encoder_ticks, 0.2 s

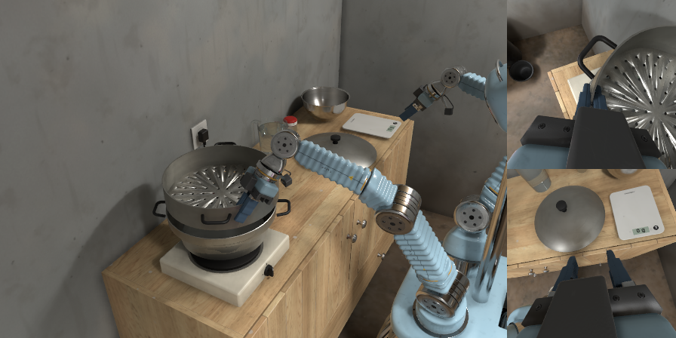R joints -1 -27 -9 102 -16 62 -13, 378 -402 914, 64 0 -77, -1 -100 0, 56. L joints -8 16 -13 50 -43 83 44, 541 485 970, 35 51 -79, 85 -53 4, 8. Torso joints 253. Camera -56 1297 1735, 47 -71 -53, -85 -53 -5
2031,1744,1943,3207,1871,2751,1897,56,1956,2229,1895,2616,1560,2992,2543,8,253

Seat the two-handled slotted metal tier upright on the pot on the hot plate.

2032,1744,1943,3207,1871,2751,1897,56,1967,2229,1894,2609,1572,2982,2539,0,253
